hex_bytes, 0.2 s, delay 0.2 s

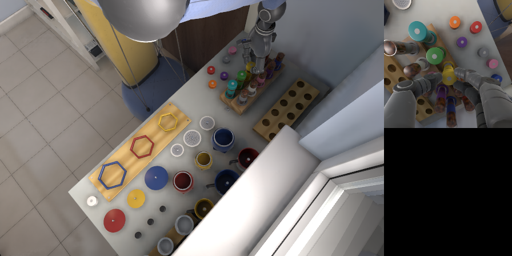R 203 751 543, -1 100 0, -19 0 98, 23, tips 0 -23 175, 15 23 177, -15 22 177. Base. Camera 1655, -4 94 35, 100 4 0

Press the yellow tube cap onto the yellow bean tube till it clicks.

800800800800800800D118007CB805800831806800832802800800800
